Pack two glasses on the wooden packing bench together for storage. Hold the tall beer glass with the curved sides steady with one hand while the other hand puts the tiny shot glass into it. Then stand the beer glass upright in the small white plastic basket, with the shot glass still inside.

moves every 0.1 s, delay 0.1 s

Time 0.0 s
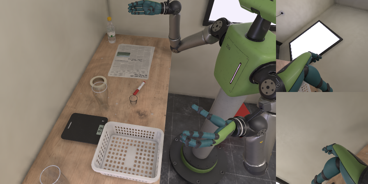C548 R501605487438493422422498562096t515488623i521606624m504606625r487607622l472604602e569690530 L540620328411489544543508590096t515512623i521394624m504394625r487393622l472396602e627706325

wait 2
Ri501500500r500489501l500498501
Ri502500500m501500500r500458494l502476507
Rm502500500r502437467l506446496
Rm502500500r503452448l507440467
Ri501500500l505464455
Rl501491467
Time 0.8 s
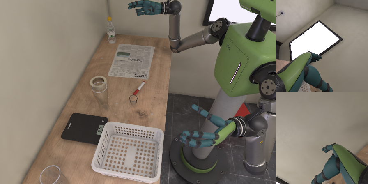C548 R501605487438493422422498562096t515488623i523606624m506606625r489542588l477547595e569690530 L540620328411489544543508590096t515512623i521394624m504394625r487393622l472396602e627706325

Rl500501486
Ri500498501r500500495l500501495
R499503498501500499500t500506501i500491501m500494500l500501497 L496503502500501500500
R498509495503499498500t500511501i500486501m500488500 L490507504499502499500
R496516492506498497500t500511501i500488500m500488500 L481513507499503498500
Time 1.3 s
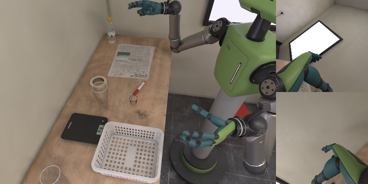C548 R501605486438494422422498562096t515489624i524601626m506605625r490540567l479539560e569690530 L539620328411489544544508590096t515512623i521394624m504394625r487393622l472396602e627706326

R494522488509498496500t500512500i500497500m500488500 L473518510499505497500
R492529485511497494500t500505500i500496500m500495500 L465523512498507496500
R491534482513497493500t500505500m500495500 L461527513498508496500
R490537479514497493500t500506500i500497500m500498500 L460529516498508496500
R490538478514496493500t500515500i500494500m500493499r500501498l501500498 L461529518497508495500
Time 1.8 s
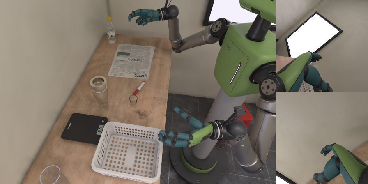C548 R498619479442513420419495558070t515504624i524588626m506589625r490540566l478539560e572691532 L524631334416495554553508584096t515512623i521394624m504394625r487393622l472396602e624707328

R491538478514496493500t500504500i500498500m500498500r500501500l501500500 L461529521497508495500
R492538477514496492500t500496500i500501500m500501500r500500501 L463528524498508496500e485497501
R493537476514496492500t500492500l500500501 L464528527498507496500
R493536475514497493500 L466527528498507496500
R495536474514497493500 L467526531498507496500
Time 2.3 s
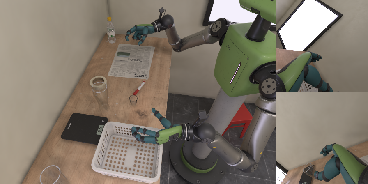C548 R493641467452541423414492550064t515508625i524587626m506587625r490540566l479539560e572691533 L503647347425504566566507575096t515512623i521394624m504394625r487393622l472396602e617706329

R496536473515496492500 L468525532498506496500
R496535472515496492500 L469525534498506496500
R497534472514496493500e485496488 L469524535498506496500
R499533471514496493500 L470523535498505497500
R499532472514497492500 L470523536498505497500
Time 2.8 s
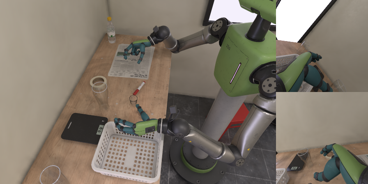C548 R491661452464566434409492542066t515506624i524587626m506587625r490540566l479539560e566689528 L486661366434512574575504566096t515512623i521394624m504394625r487393622l472396602e606706336

R499531471514497493500 L470523535498505497500
R500531470514496493500 L469522535498505497500
R500531471514496493500 L468522535498505497500e475491515
R499529473513497493500 L469521534499505497500e475489514
R499525476512497494500 L472519531499504497500e476487509
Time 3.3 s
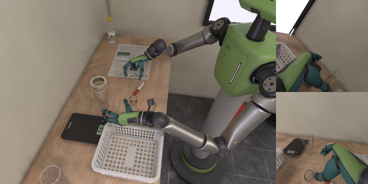C548 R492680438478586453406495534066t515506624i524587626m506587625r490540566l479539560e557689516 L470673386443518580581503558096t515512623i521394624m504394625r487393622l472396602e593703345

R500521480510497495500 L475517526499503497500e478485503
R500517485508498495500 L480514519499502498500e482487503
R499512489505499497500 L485510513499502499500
R500508493503499498500 L491505508
L496502503
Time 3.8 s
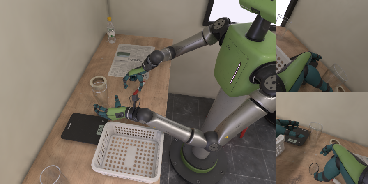C548 R492691428488594468404498529066t515506624i524587626m506587625r490540566l479539560e552688505 L458682399449521583585500552096t515512623i521394624m504394625r487393622l472396602e582696349

R500501499
hold
hold
R500501500 L500500501
R500507499 L497501507
R500514498 L494502515
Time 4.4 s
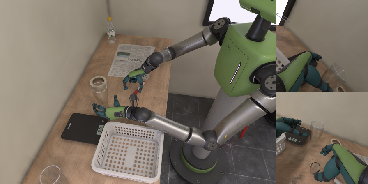C548 R492692427489594468404498529066t515506624i524587626m506587625r490540566l479539560e552688505 L457683401449521583585500552096t515512623i521394624m504394625r487393622l472396602e581696349

R500522497 L490504522
R500527496 L488505525
R499526496e507507503 L487505524
R499523497 L488505521500500499500
R500520499 L489505518
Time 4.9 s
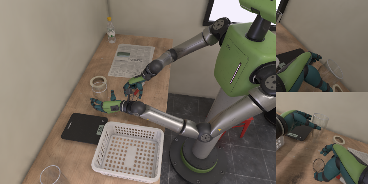C548 R491704426489594469404499529066t515506624i524587626m506587625r490540566l479539560e556692505 L451685412449521583585500552096t515512623i521394624m504394625r487393622l472396602e576694359

R501517499500499500500 L491504515500500500500
R500512500 L494502510
R500508500 L495502507
R500504500 L497502504
hold
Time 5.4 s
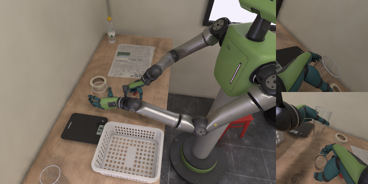C548 R492711425490594469404499528066t515506624i524587626m506587625r490540566l479539560e559694506 L447686419449521584586500552096t515512623i521394624m504394625r487393622l472396602e573692366

hold
R500500500
hold
Rt500505500i500496500m500495500 Lt500496501i500505501m500505500r500505500l500503502
hold
Rt500505500i500496500m500495500 Lt500496501i500505501m500505500r500505500l500503502
Rt500504500i500496500m500495500 Lt500493500i500505500m500505500r500505500l500504502
Rt500504500i500496500m500495500 Lt500496500i500505500m500505500r500505500
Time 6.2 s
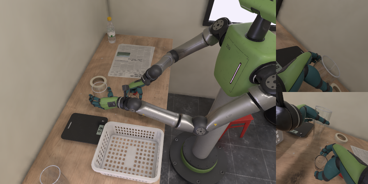C548 R491712425490594469404499528057t515511624i524583626m506582625r490540566l479539560e559695506 L447686419449521583585500552094t515508624i521400625m504399625r488398622l472399604e572691366

Rt500504500i500495500m500495500 Lt500501500i500504500m500505500r500505500l500503501
Rt500504500i500495500m500495500 Li500504500m500505500r500505500
Rt500504500i500495500m500495500 Li500505500m500505500r500505500
Rt500504500i500494500m500495500 Li500504500m500505500r500505500l500504502
Rt500499500i500494500m500495500 Lt500499500i500504500m500505500r500505500l501509503
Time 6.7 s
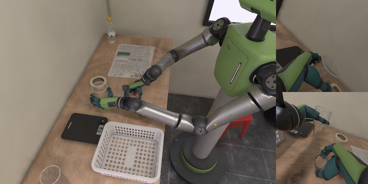C548 R492712425490594469404499528044t515516625i524576626m506574625r490540566l479539560e559695506 L447686419449521583585500552085t515508624i521408626m504407625r488407622l472403606e572692366

Rt500501500i500499500m501500500 Li500504500m500505500r500505500l501513503
Rt501514498i499495499m500496499r500500498l500500499 Li500504500m500505500r500505500
Rt502528493i499489497m500490496r500500497l500500497 Lt500492502i500502500m500501500r500504500l500501500
Rt503534490i498484496m499485495r500500497 Lt500478503i500508500m500503500
Rm499485494r500500497l501501497 Lt501465502i500514500m500507499r500504500
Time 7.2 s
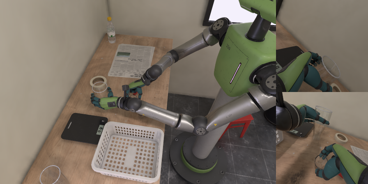C548 R491712425490594469404499528040t515518624i524573626m506572625r490540565l479539558e559694506 L447686419449521583585500552080t515507624i521412625m504412625r488414622l473416609e572691366

Rt502533490i498481495m499483494r500500497 Lt501464500i500518499m500510498r500505500
Rm500483494r500500497l501501498 Lt500466500i499519499l500501500
Rr500500497l500500498 Lm500511499
hold
Rr500501497l500500498 Lr501506500
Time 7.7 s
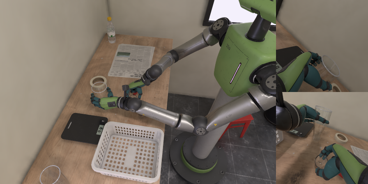C548 R492712425490594469404499528038t515519624i524572626m506572625r490540560l479540554e559695506 L447686419449521583585500552076t516503625i521411625m504411625r487413622l473415609e572691366

R501495500 L500496500
R502488501 L500489500
R503480501498499502500t503533490r499501499l500501499 L501478499499501501500
R503473501495497505500 L502468497495501502500
R502474501491495507500 L503464493491501503500
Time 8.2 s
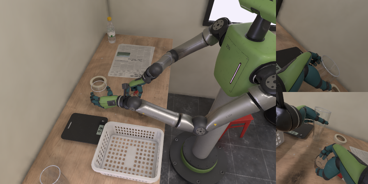C548 R492707426489594467404498527037t515519624i524571625m506571625r490541557l479541552e558694506 L447682419450522584586500552076t515503625i520411625m503411625r487413622l473415609e572691366

R501481502489494509500r500501499l500501499 L504464490487501504500
R502487502487493511500e516504525 L505467488485502505500e493486477
R502488503486493511500e519504527 L507469485484502506500e494485473
R502489505486493511500e520504526 L510473483484502506500
R502488506486493511500 L512475482484502505500
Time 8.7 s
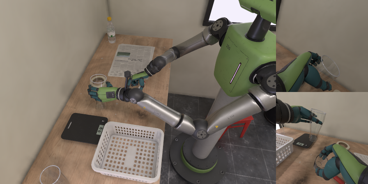C548 R493696426478582447403486518037t515519624i524571625m506571625r490542556l478542551e564695517 L450665413449537578586519547076t515503625i520411625m503411625r487413622l473415609e569685357

R503486506486493511500 L515479481484502505500t499468500
R504483506486493511500 L518482479483502505500
R504480504487493511500 L520487479483503505500
R502478502487493511500 L521491479484503505500
R501476499486493511500 L522497479484502505500
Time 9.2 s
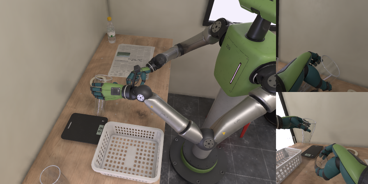C548 R494687428472561426405470511037t515519624i524571625m505571625r490542556l478542551e575696528 L458656402447554565584541535076t515503625i520411625m503411625r487414622l473415609e571680341

R500474497486493511500 L522502479484502505500
R498473493486493511500 L521507481484502506500
R496473489486493511500 L519512483483502506500
R494472485487493511500 L517515486484503505500
R492473482487493511500 L515517488484502504500e517498479
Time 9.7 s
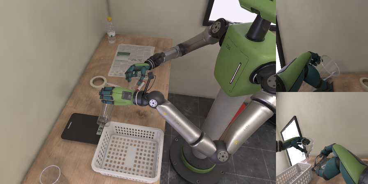C548 R493672424473534410412453509037t515519624i524571625m505571625r490542556l478542551e577698528 L469659390442565549580558517076t516503625i520412625m503411626r487414622l473415609e580679327

R491477478487493510500 L512517491486502504500e514498484
R490482477489494509500 L509515493488502504500e511500489
R491490479493496506500 L506512495490501503500t497467500e508501493
R493499483496499503500 L504507497492501502500e505499495
R495503488 L503503498495501502500e503499496
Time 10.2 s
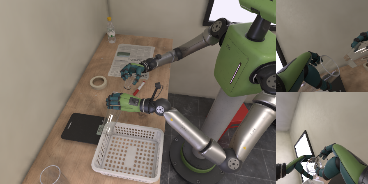C548 R489660413480511403420440510037t515519624i524571625m505571625r490542556l478542551e569699517 L475668385439571534576565500076t516503625i520412625m503412626r488414622l473415609e587680319

R497502494 Le502499498
L501500500499500500500
L501499500499500500500t496467500i501519499m501511499
hold
hold
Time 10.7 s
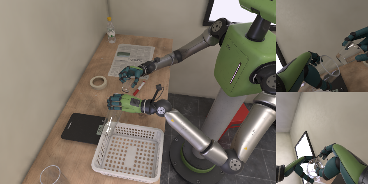C548 R487661409480509402421440511037t515519624i524571625m505571625r490542556l478542551e568700513 L476669385438572532575566496076t516503625i521412625m504412626r488414622l473415609e588679318

hold
R499502493503501499500
R498504486505502499500
R495506480506503499500 L500499500
R493507478505503499500 L500499500499500501500
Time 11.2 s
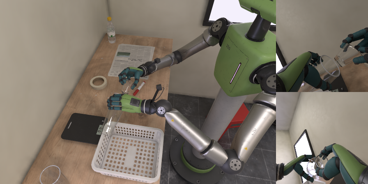C548 R487662406479513403420440510037t515519624i524571625m505571625r490542556l478542551e567700511 L476669385438572532575566496076t516503625i521412625m504412626r488414622l473415609e588679318

R493508480t504533490m500484495r500501500
R494508484 Lt495467500m501511498
R495506489501500500500
R496504492
R498502496
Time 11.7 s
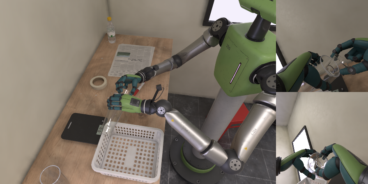C548 R483666397476518404420440508037t516519624i524571625m505571625r490543556l478542551e565702501 L476669385437571532574567496076t515503625i521412625m504412626r488414622l473415609e588680318

hold
hold
hold
Rt501517497i498491498m500492498
Rt499500500i500499500m500499500 Lt497468500i499519499
Rt500499500i500501500m500501500
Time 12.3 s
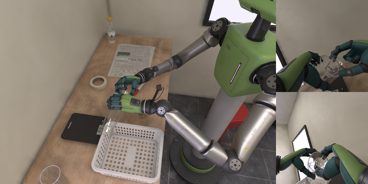C548 R482667396476518405420440508038t516518625i524572625m505571625r490543556l478542551e565702500 L476669384437571532574567496076t515503625i521412625m504412626r488414622l473415609e588680318

Rt500499500i500502500m500502500
Rt501500500i500503500m500502500
Rt501499500i500503500m500503500
Rt500494500i500507500m500508500r500498503l501498502
Rt499491500i500510500m501511500r500497504l500499503
